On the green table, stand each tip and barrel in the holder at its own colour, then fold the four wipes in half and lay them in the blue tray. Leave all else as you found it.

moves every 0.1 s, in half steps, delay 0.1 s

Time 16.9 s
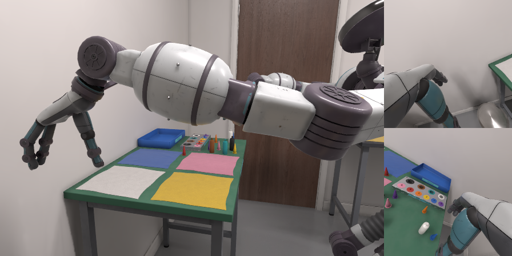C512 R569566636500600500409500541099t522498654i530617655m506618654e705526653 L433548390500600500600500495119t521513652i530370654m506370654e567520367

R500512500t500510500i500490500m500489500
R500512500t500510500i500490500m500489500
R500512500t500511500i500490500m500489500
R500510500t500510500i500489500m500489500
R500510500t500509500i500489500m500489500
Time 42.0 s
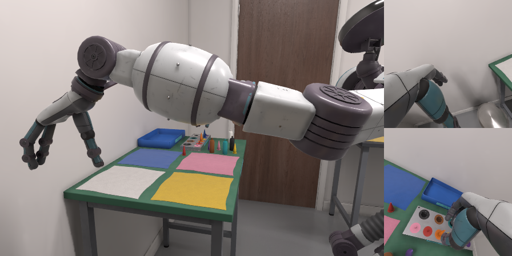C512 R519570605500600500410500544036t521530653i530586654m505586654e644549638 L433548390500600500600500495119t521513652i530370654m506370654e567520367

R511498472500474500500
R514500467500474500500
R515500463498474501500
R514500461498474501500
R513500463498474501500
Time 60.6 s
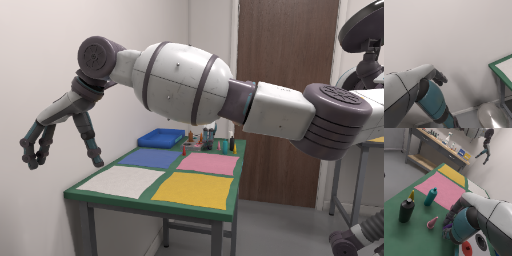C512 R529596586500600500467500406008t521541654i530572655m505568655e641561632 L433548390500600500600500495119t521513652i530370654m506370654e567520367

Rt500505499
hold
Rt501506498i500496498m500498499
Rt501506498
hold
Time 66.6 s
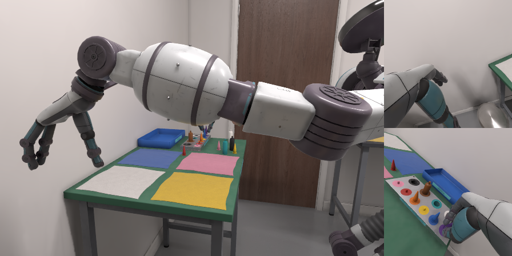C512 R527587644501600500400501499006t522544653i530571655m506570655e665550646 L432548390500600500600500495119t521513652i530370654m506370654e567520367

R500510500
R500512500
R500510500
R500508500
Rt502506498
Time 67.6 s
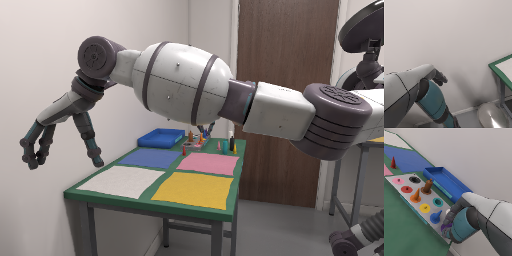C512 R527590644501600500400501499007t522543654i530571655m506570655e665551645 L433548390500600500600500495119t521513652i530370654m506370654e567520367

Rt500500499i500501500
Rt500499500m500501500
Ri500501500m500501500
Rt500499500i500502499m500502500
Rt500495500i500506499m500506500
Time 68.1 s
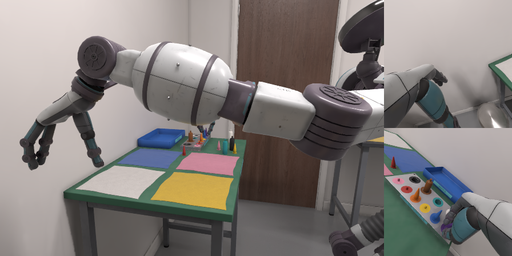C512 R527590644501600500400501499010t522542654i530572656m506571655e665551645 L433548390500600500600500495119t521513652i530370654m506370654e567520367

Rt500492500i500509499m500509500
Rt500494500
Ri500504500
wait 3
Ri500499500
hold
hold
R500494500t500497500i500503500m500503500
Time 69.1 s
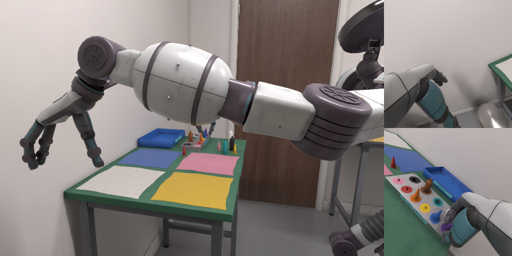C512 R527591644501600500400501499025t522535653i530581654m506581655e665551645 L433548390500600500600500495119t521513652i530370654m506370654e567520367

R500484500t500495500i500506500m500506500
R500472500
R500462500
R500456500498498501500
R500454500e499480504
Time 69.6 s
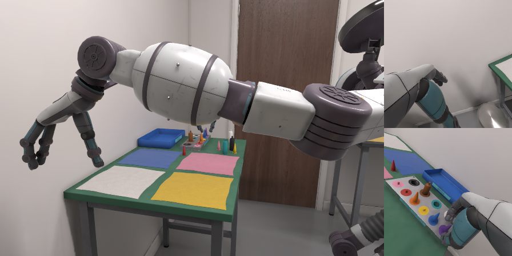C512 R527586644501600501400501499035t521530653i530586654m506586655e665549646 L432548390500600500600500495119t521513652i530370654m506370654e567520367

R502456499
R506456498
R520460488500504500500
R536466480500508500500
R554480471500510500500
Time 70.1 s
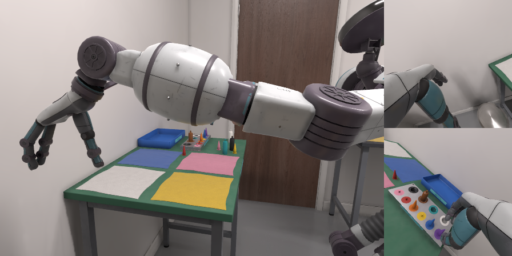C512 R529573643500600500400500500036t521530653i530586654m506586655e666545647 L432548390500600500600500495119t521513652i530370654m506370654e567520367

R565492464500512500500
R568500461499514498500
R567500463498514499500
R567502463498514499500
R569500463499514498500e563468510
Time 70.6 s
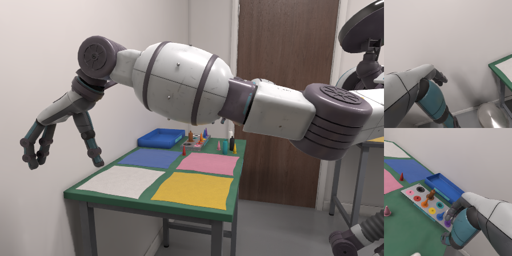C512 R545571634500600500401500512036t522530653i530586654m506587655e682540651 L433548390500600500600500495119t521513652i530370654m506370654e567520367

R564500462499514498500e558464509
R559500465499512498500e549472505
R545508475499508498500
R527514486498506499500
R512520492
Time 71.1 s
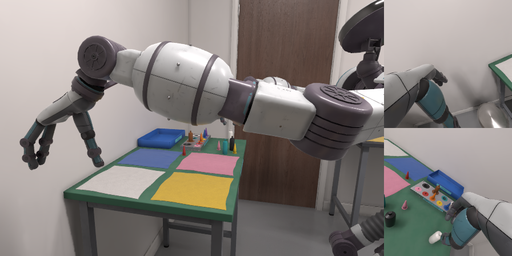C512 R562571625499600501403499523036t522530653i530586654m506587655e697533653 L433548390500600500600500495119t521513652i530370654m506370654e567520367

R503518497
hold
R500504500
hold
hold
R500504500
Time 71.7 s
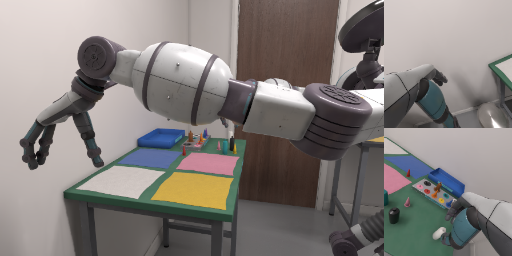C512 R563574623500600499403500524036t522530653i530586654m506587655e698532653 L433548390500600500600500495119t521513652i530370654m506370654e567520367

R500510500
R499518498502500499500
R499522498
R500524500
R500524500501502502500
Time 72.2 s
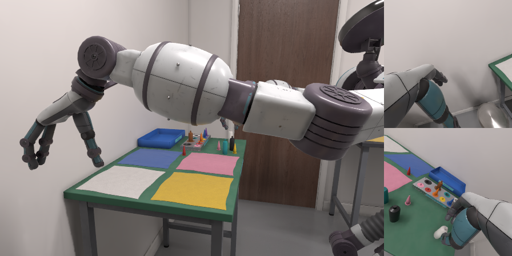C512 R563578623500600500403500524036t522530653i530586654m506587655e698533653 L433548390500600500600500495119t521513652i530370654m506370654e567520367

R500522500
R500522500
R500522500
R500520500
R500516500
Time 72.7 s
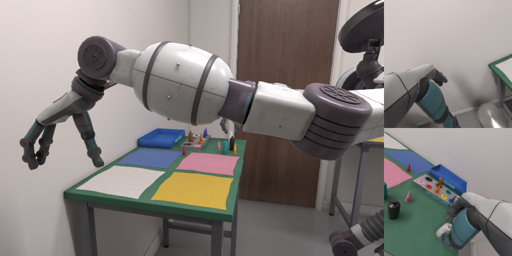C512 R563584623500600500403500525036t522530653i530586654m506587655e699534652 L433548390500600500600500495119t521513652i530370654m506370654e567520367

R500512500
R500508500
hold
hold
hold
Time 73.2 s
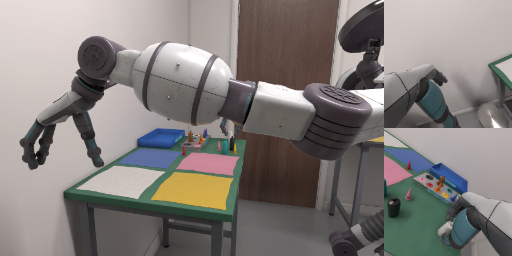C512 R563587623500600500403500525036t522530653i530586654m506587655e699535652 L432548390500600500600500495119t521513652i530370654m506370654e567520367

Rt500506500i500497500m500496500
Rt500507500i500496500m500494500
Ri500496500
Rt500505500i500496500m500494500
Rt500504500i500496500m500494500
Rt500504500i500496500m500494500
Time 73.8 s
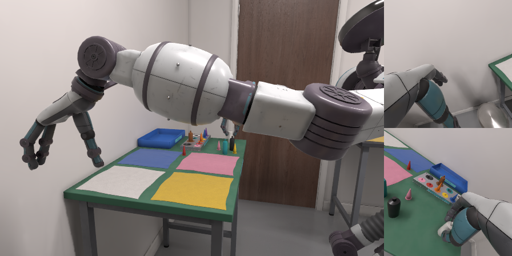C512 R563587623500600500403500525022t522537653i530581654m506579655e699535652 L433548390500600500600500495119t521513652i530370654m506370654e567520367

Rt499500500i500496500m500498500
Rt500501499i499500500m500498499
R500500500t500505499i500499500m500498499
Rt501510498i500497499m500497499
Rt501510498i500495499
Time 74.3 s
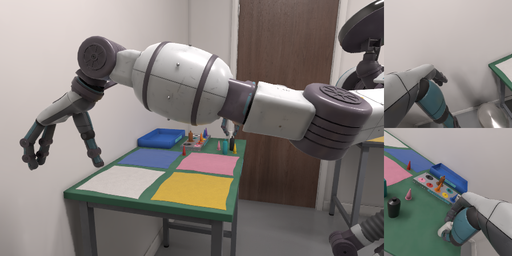C512 R563587623500600500403500525019t522538653i530579655m506576655e699535652 L432548390500600500600500495119t521513652i530370654m506370654e567520367

Rm500496498
Ri500495498m501495498
Rt500506499i500496499m501496499
Rt499506498i500497499
R500496500
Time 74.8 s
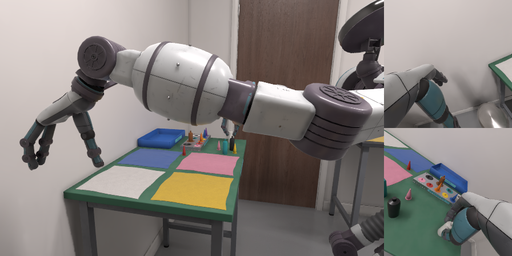C512 R563587623500600500403500525018t522539654i530578654m506576655e699535652 L432548390500600500600500495119t521513652i530370654m506370654e567520367

R500488500
R500478500
R500468500
R500460500
R500456500
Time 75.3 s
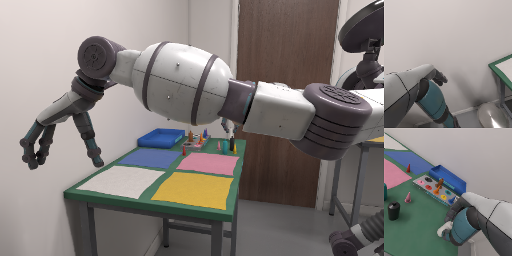C512 R563581623500600500403499525018t522539653i530578654m506576655e699534652 L432548390500600500600500495119t521513652i530370654m506370654e567520367

R500454500
R500456500499500498500
R500456500
R498454501
R492456502e486492502
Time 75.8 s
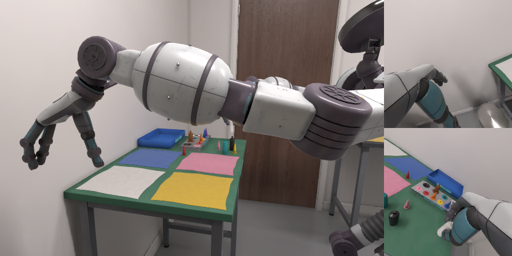C512 R563569623500600500403500525018t522539653i530578654m506576655e697533653 L432548390500600500600500495119t521513652i530370654m506370654e567520367

R479456508
R463466516500504500500
R442484524500508500500
R431498527500510500500
R427502530502512499500t500507498m500496498
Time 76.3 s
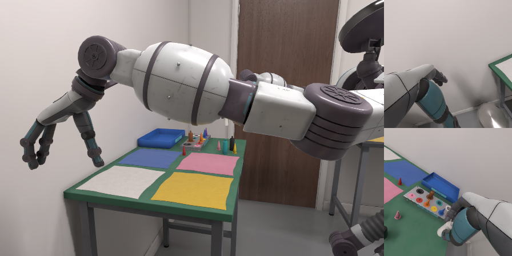C512 R556561627500600500404500528018t522539653i530578654m506576655e688535652 L433548390500600500600500495119t521513652i530370654m506370654e567520367

R427502530502512499500t500508498i500496499
R427500530502510501500t500509498i500495499m500495498
R427500530502510501500
R427500530501512502500e431508482
R427502530501512502500
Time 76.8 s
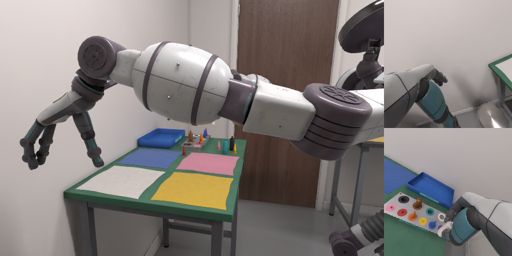C512 R534561635501600499408501538017t522539653i530578655m506576655e667542648 L433548390500600500600500495119t521513652i530370654m506370654e567520367

R427500530502510501500
R429502530502510501500
R431504529502512501500
R442512524502510501500
R461528515502506501500
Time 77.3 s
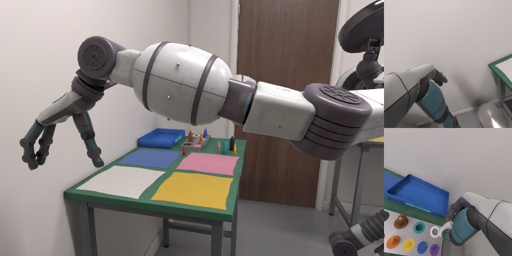C512 R515562643501600499412502547017t522539653i530578655m506576655e649543641 L432548390500600500600500495119t521513652i530370654m506370654e567520367

R480536510
R493536506e506508500
R501534502t500507498i500497499m500496498
R502534499t500506499
R500536500
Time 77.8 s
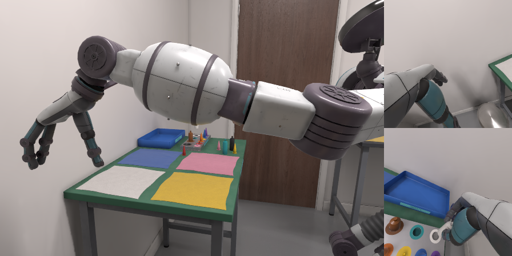C512 R511571645501600500413501549017t522539653i530578655m505576655e645545639 L433548390500600500600500495119t521513652i530370654m506370654e567520367

R498532501
R500530500t500507498m501497499
R500524500
R500514500
hold
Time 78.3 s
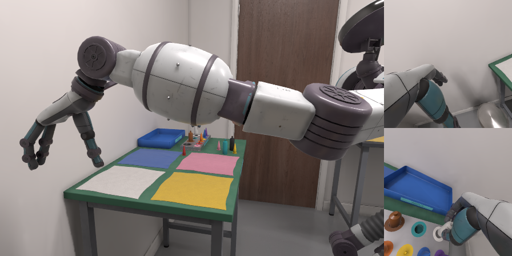C512 R511578645500600500413500549018t522539653i530578654m506576655e647549639 L432548390500600500600500495119t521513652i530370654m506370654e567520367

hold
hold
R502502499
R502506499
R500510500
R500512500
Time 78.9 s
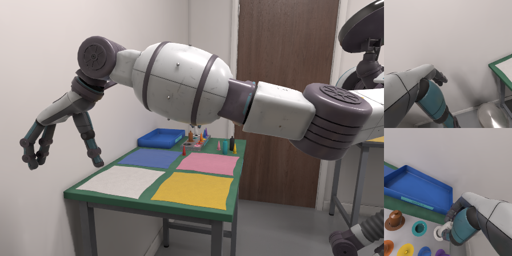C512 R511579645500600500413500549018t522539653i530578654m506576655e647549639 L432548390500600500600500495119t521513652i530370654m506370654e567520367

R500514500
R500512500501500502500
R500512500
R500512500
R500512500
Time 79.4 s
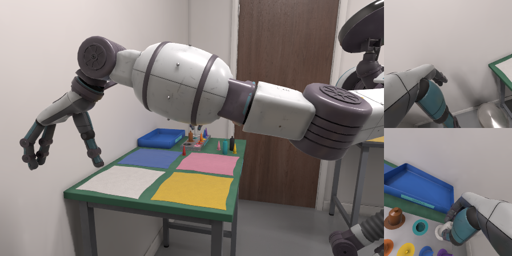C512 R511583645500600500413499549018t522539653i530578654m506576655e648551639 L433548390500600500600500495119t521513652i530370654m506370654e567520367

R500512500
R500512500
R500510500
hold
hold
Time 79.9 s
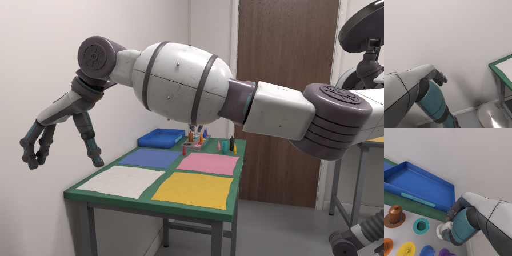C512 R511586645500600500413499549018t522539653i530578654m506576655e648552639 L433548390500600500600500495119t521513652i530370654m506370654e567520367

hold
Rt500505499i499498499m500497499
Rt500502500i500499500m500499500
Rt500499500i500501500m500501500
hold
Rt500499500i500501500m500501500
Rt500499500i500501500m500501500
Rt500497500i500503500m500503500
Rt500496500i500504500m500504500
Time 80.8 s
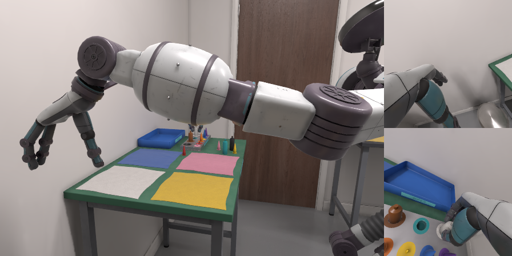C512 R511586645500600500413500549021t522537654i530579654m506578655e648552639 L432548390500600500600500495119t521513652i530370654m506370654e567520367

Ri500503500m500504500
Rt500499500i500501500
Ri500499500
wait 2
R500492500
R500484500
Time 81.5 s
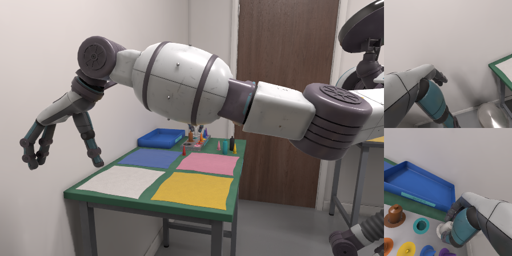C512 R511586645500600500413500549028t522534654i530582654m506582655e648552639 L432548390500600500600500495119t521513652i530370654m506370654e567520367

R500472500
R500464500e493480504
R500456500499500498500
R499454498
R497454490
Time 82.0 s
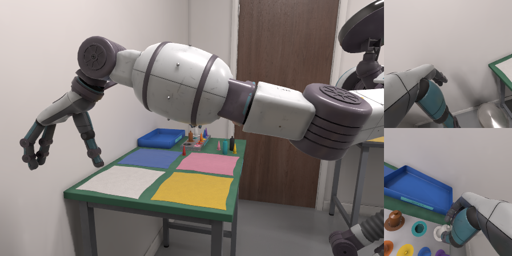C512 R511578645500600500413500549028t522534654i530582654m506582655e647549639 L433548390500600500600500495119t521513652i530370654m506370654e567520367

R497456480
R494470462500494500500
R490484447500486500500
R486496435500484500500
R484498428500484500500e481502491
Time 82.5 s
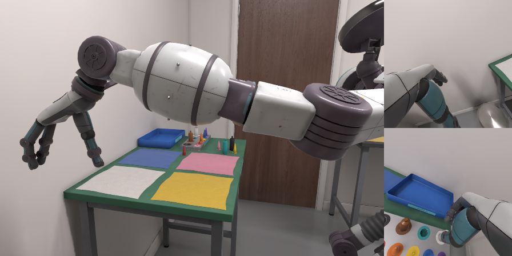C512 R510569637500600500410500544028t522534654i530582654m506582655e644547638 L433548390500600500600500495119t521513652i530370654m506370654e567520367

R485500423499484498500e480502489
R485500423500484500500e478504487
R485500423498484501500
R485502423498484501500
R483500424500484500500
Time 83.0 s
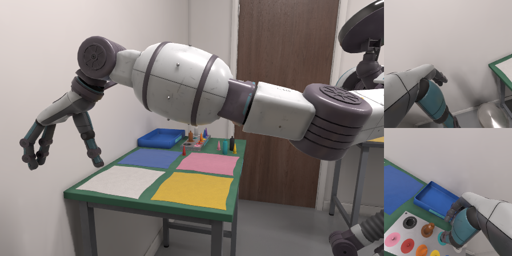C512 R506569617500600500405500531028t522534654i530582654m506582655e638548635 L433548390500600500600500495119t521513652i530370654m506370654e567520367

R485500423499482498500
R485500423499482498500
R483500424500484500500e472502481
R483500424498484501500e472500481
R485498423498484501500
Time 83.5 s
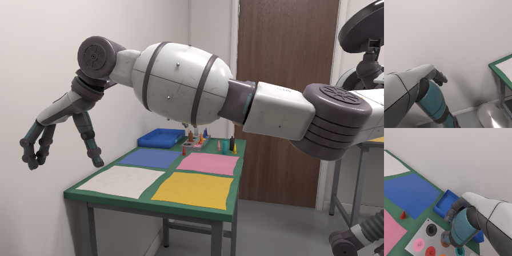C512 R502569596501600501401501515028t522534654i530582654m506582655e630550630 L432548390500600500600500495119t521513652i530370654m506370654e567520367

R485500423500484500500
R485500423500484500500
R485500423498484501500
R485502423498484501500
R486504435500484500500e473500476
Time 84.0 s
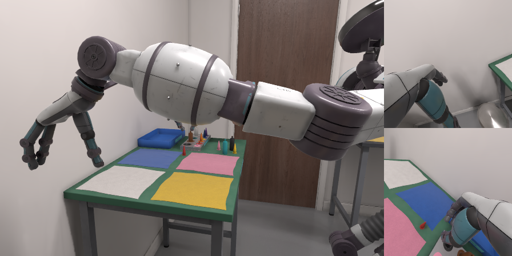C512 R498569577501600500400501502028t522534654i530582654m506582655e621551623 L432548390500600500600500495119t521513652i530370654m506370654e567520367

R490508447500486500500e481500482
R493520460
R495534472498496501500
R496536486
R499534496
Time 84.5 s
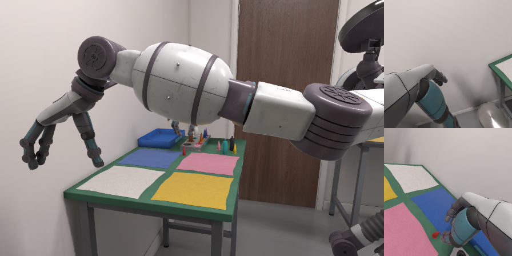C512 R495573562501600500400501490028t522534654i530582654m506582655e616553617 L433548390500600500600500495119t521513652i530370654m506370654e567520367

R500528500
R501520502
R500510500
hold
R500500500
